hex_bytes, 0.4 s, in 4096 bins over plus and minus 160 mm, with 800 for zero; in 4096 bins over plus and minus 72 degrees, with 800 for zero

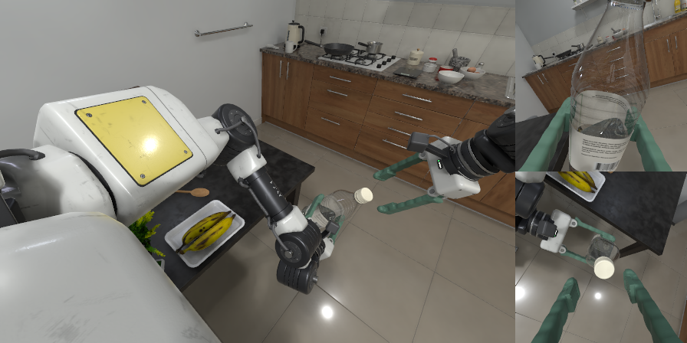R 291 372 359, -32 86 41, 11 -39 91, 66. L 219 543 447, 52 14 84, 69 51 -51, 73. Head 42 41. Camera 738, 0 66 76, 100 0 0

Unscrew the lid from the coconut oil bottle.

8047FB4897FC7FF8027025AE4C692D8ED79271675C800800
